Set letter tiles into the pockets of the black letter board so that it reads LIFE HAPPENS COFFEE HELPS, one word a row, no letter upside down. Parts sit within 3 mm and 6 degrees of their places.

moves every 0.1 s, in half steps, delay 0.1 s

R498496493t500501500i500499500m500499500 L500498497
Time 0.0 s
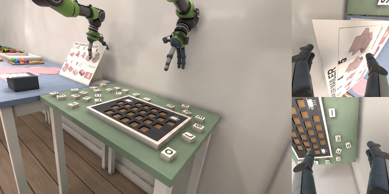C520 R536525432500600500561500579126t500425646i512574647m488574647e502438377 L420524531515588546442545432126t500575645i512426647m488426647e392462436

R493508489501504498500t500509500i500491500m500491500 L502488494501506498500
R487526484504508498500t500512500i500488500m500488500 L506472489504516495500
R477554474507516495500t500511500i500489500m500489500 L509454476505530491500
R464574462509522495500t500510499i500490499m500490499 L510436462507544491500
R454586446513526493500t500511500i500489500m500489500 L505432438507556491500
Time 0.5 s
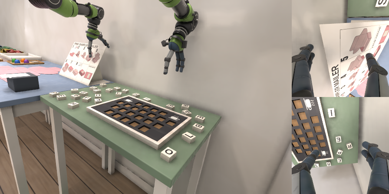C520 R534532429502600502567497574103t500439646i512559647m488559647e499448372 L421518528524586545435548441126t500575645i512426647m488426647e390465432

R442588431515526494500t500511500i500489500m500489500 L500434413507562495500
R433582417516524492500t500512500i500488500m500488500 L490458393503564502500
R426570406516522492500t500511500i500489500m500489500 L483486382501562511500
R421556397518520494500t500511500i500489500m500489500 L477522380498556519500
R417540392518516494500t500511500i500488500m500488500 L476550385493550525500
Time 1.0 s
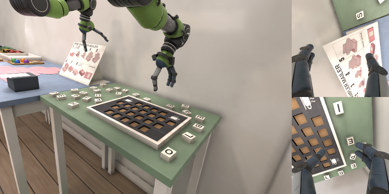C520 R521547414508599512578486562069t500456646i512542647m488542647e483474348 L420512509538586533416548474126t500575645i512426647m488426647e384476416

R415526388517512495500t500512500i500488500m500488500 L476572392491546528500
R413512384517508495500t500512500i500488500m500488500 L476586397490546533500
R413500381515504494500t500509498i500493499m500493499 L477594403488548534500
R414490376514502496500t500503500i500497500m500497500 L477598406490550535500
R414484376511500496500t500508498i500494499m500494499 L476598407490556538500
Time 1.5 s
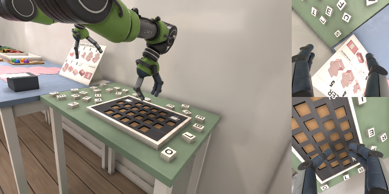C520 R506550395513597521580477555041t500471645i512529646m488529646e467484324 L415526491529594518404530498126t500575645i512426647m488426647e382481404

R415482375510498497500t500516496i500487497m500487497 L476596407490562538500
R419482383506500499500t500504499i500496499m500496499 L477588413492564537500
R426486393503500502500t500494502i500504501m500504501 L478576421491564534500
R438492413499502504500i500507502m500507502 L481562434492558529500
R452498434 L484546449491548524500
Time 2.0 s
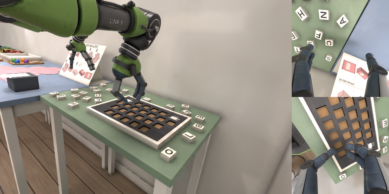C520 R489547370513596526580474554035t500474645i512526646m488526646e447484294 L410545472507600503409505540126t500575645i512426647m488426647e378485389

R468500457498502503500 L489530466495534516500
R481500475
R491500488499502502500 L495506491
hold
hold
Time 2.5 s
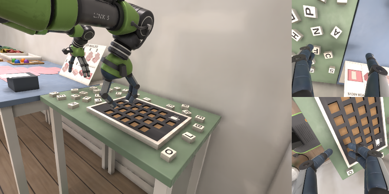C520 R485547365512596525581476553038t500472646i512527647m488527647e444483289 L408549468500600500416500553126t500575645i512426647m488426647e376485386

L498498499500500500500
hold
hold
L500498497
R500498497
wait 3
B501500499
B508497496
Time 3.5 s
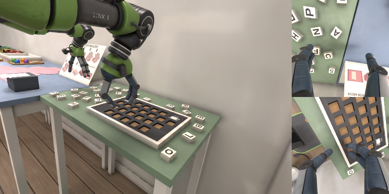C520 R485547365512596525581476553038t500472646i512527647m488527647e444483289 L408549468500600500416500554126t500575645i512426647m488426647e376485386

B521491489
B534486482
B543482477
B548480475
B549480474
